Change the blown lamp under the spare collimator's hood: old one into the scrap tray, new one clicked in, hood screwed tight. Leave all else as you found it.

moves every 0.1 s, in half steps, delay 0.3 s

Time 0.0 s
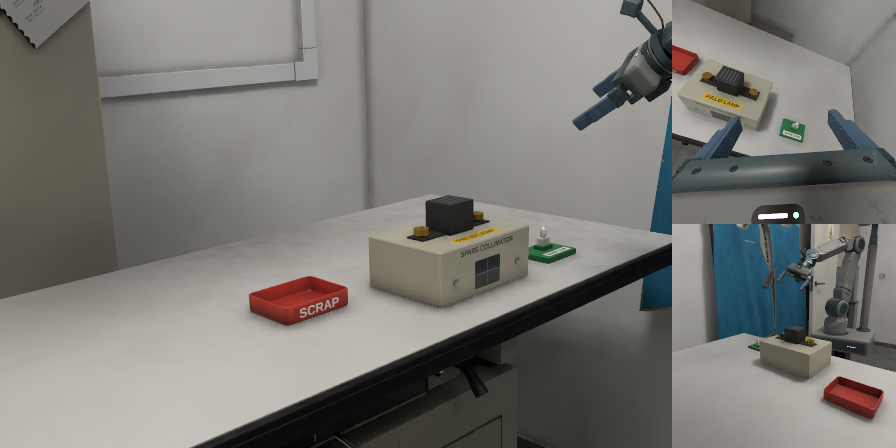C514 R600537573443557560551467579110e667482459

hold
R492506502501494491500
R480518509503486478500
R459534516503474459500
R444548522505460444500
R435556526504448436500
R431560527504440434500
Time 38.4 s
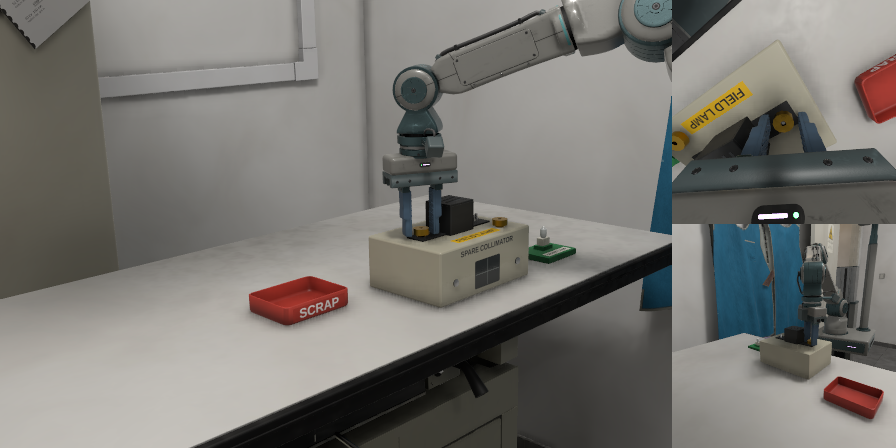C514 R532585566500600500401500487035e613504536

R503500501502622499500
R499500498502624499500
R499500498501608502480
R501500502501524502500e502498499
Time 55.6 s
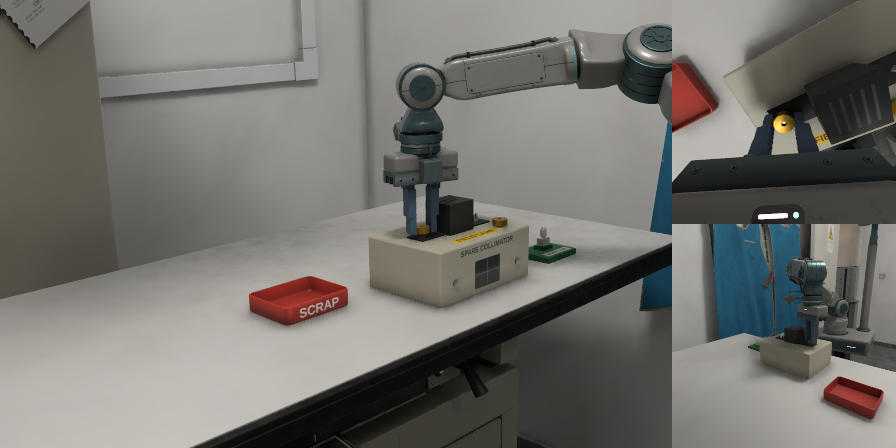C514 R533584565500600500594500534025e620520557

R500498500500550500500
R500498500500594500500e494480483
R500498500500618500500
R501500502500622500500
R500500500500624500500e494476475
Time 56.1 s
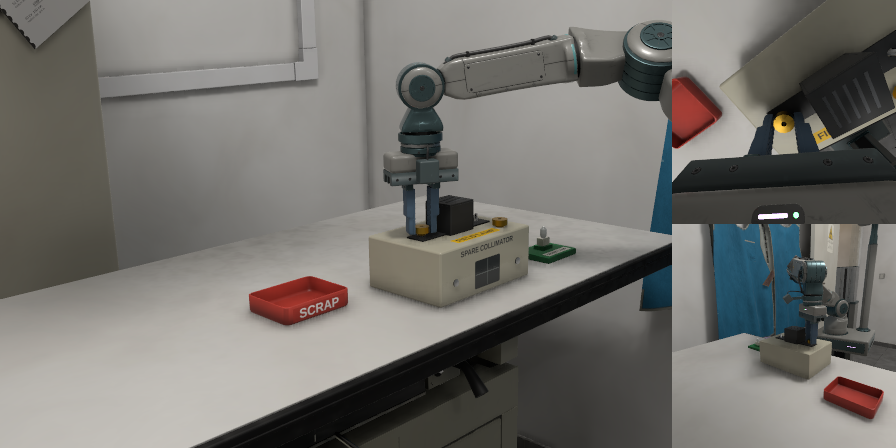C514 R533584565500600500599500511025e620519556

R500500500500624500500
R500500500500624500500
R501500497500622500500e493478473
R500500500501622502500
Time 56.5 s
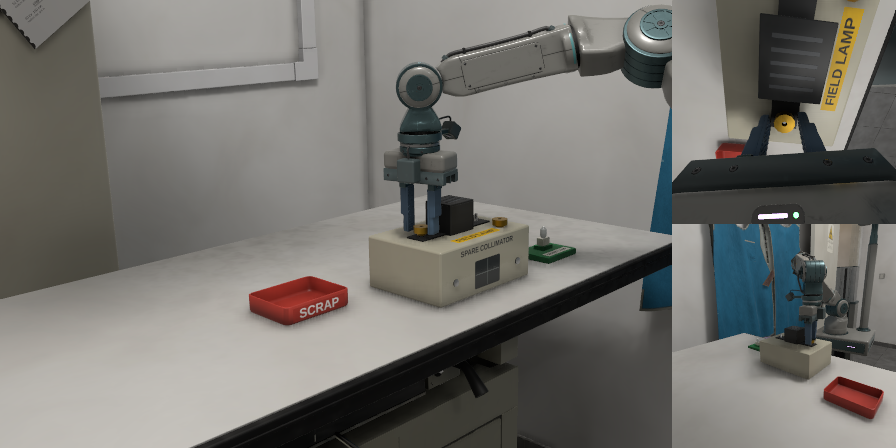C514 R533584565500600500571500430035e619514551

R501500502502624499500
R500498500502624499500e489482472
R500500500500624500500
R503502501501622502500
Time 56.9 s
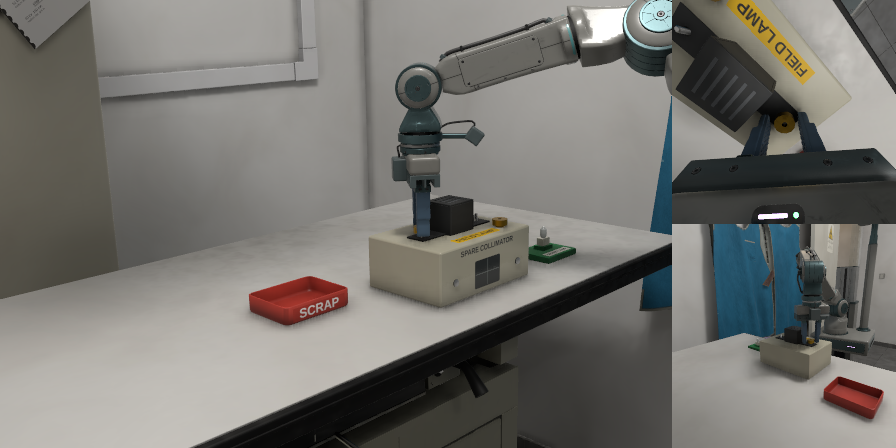C514 R533584566500600500490500401035e617509545

R500500500501622502500
R499498498501624502500e489488474
R500500500500624500500
R501500502500622500500
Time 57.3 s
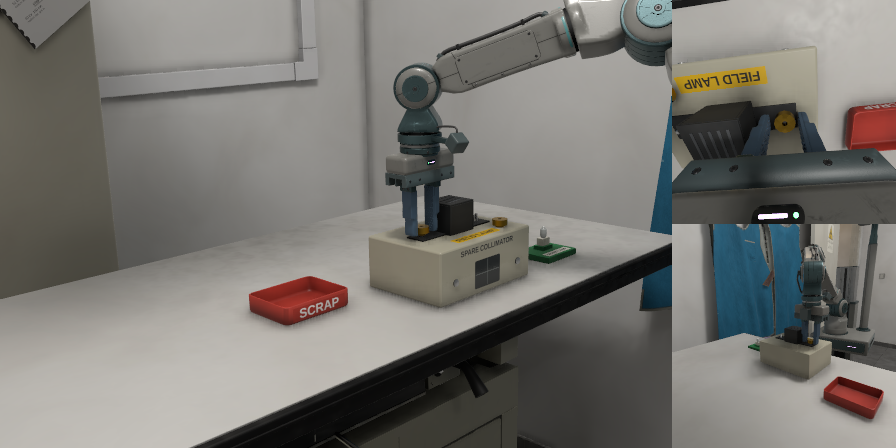C514 R533584565500600500416500446035e614505539

R500500500500622500500
R500498500501624502500
R500500500503624501500e490492476
R502500499502622499500
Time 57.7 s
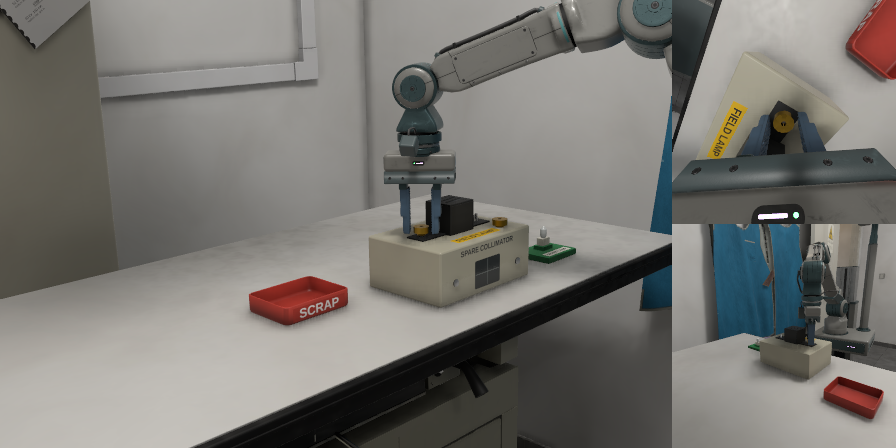C514 R532584565500600500405500531035e611503533

R503500501500606500480
R500498500500524500500
R500500500500434500500
R498500501500386500500
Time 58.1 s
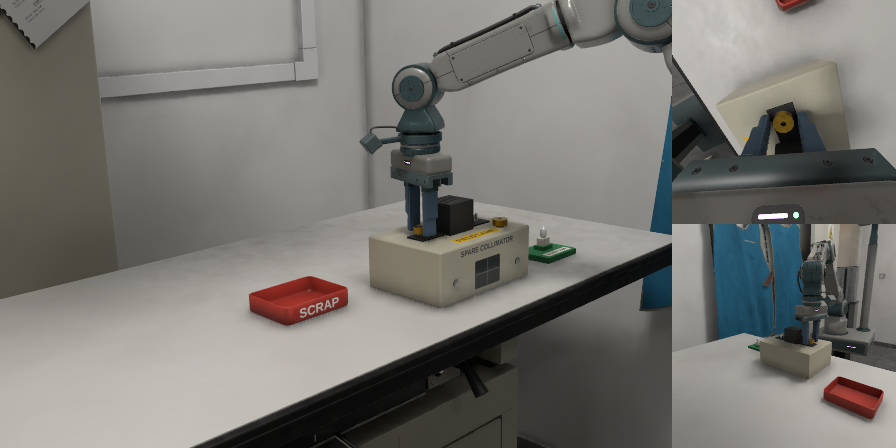C514 R533584565500600500464500593035e609501528

R498500501500376500500e516508530
R500500500498376501500
R500500500497376499500
R500500500499376498500
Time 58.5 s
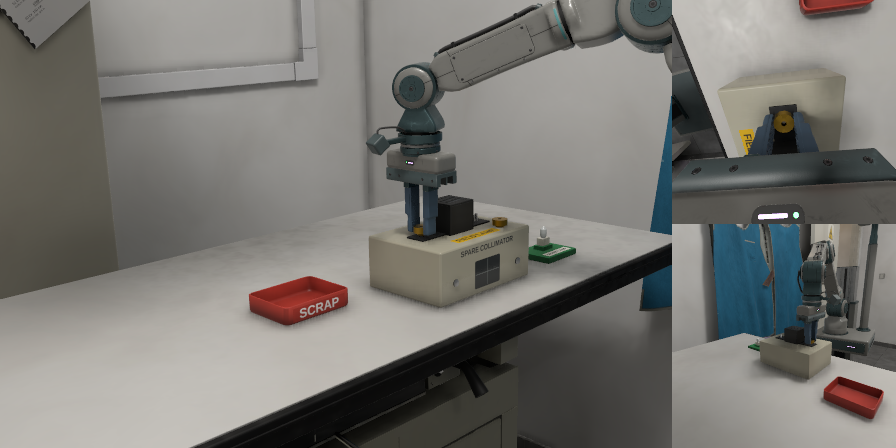C514 R533584565500600500427500569024e609502528

R500500500499376498500e514512529
R500500500499376498500
R502500499499376498500
R502500499499378498500e512516530
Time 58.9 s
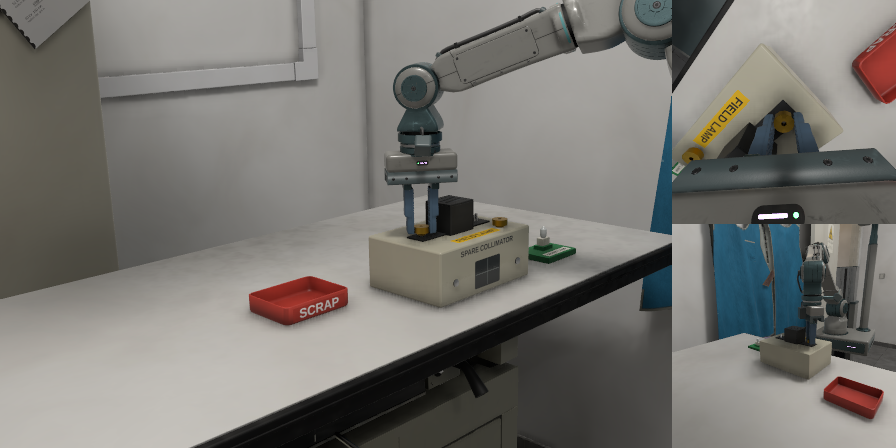C514 R532584565500600500401500486024e612503534

R502498499499378498500
R502498499499376498500
R502498499499376498500e510522530
R503498501499378498500
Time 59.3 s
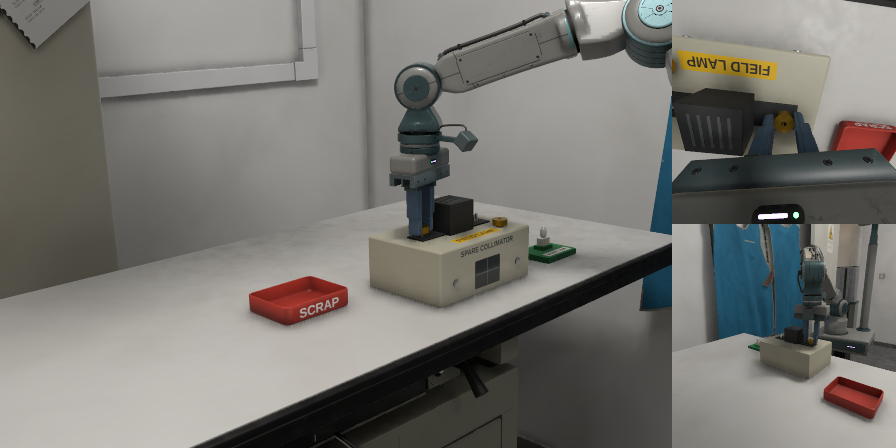C514 R532584565500600500449500414024e615506540

R503498501499378498500
R503498501500376500500
R501496502500376500500e509524529
R501494502500376500500
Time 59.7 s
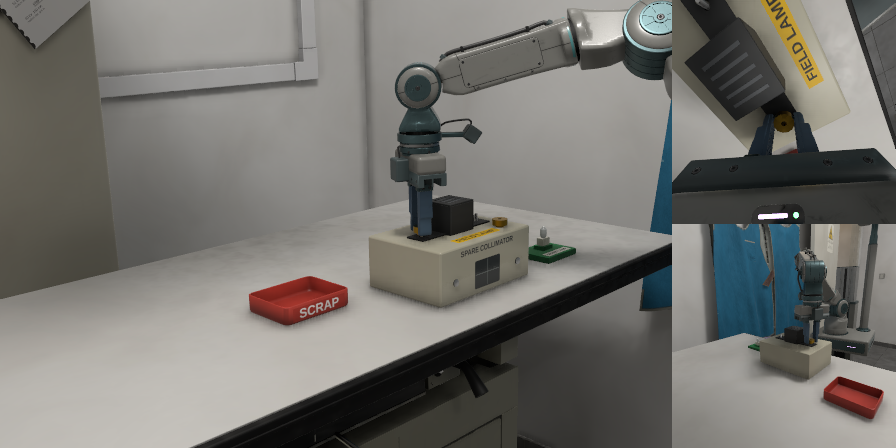C514 R532584565500600500535500406024e617510547

R501492502500378500500e507526527
R500496500502378499500e507528527
R501498502502386499500
R501498502500426500500
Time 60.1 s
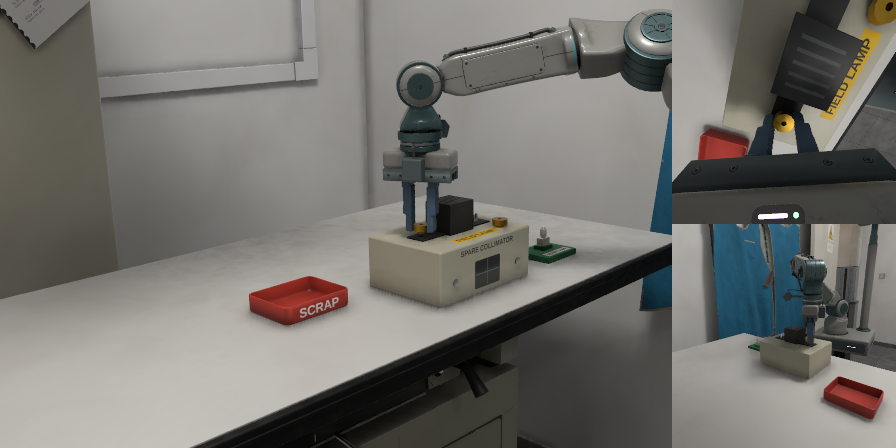C514 R533583565500600500595500469024e619515552

hold
R501500502500496500500
hold
R501498502
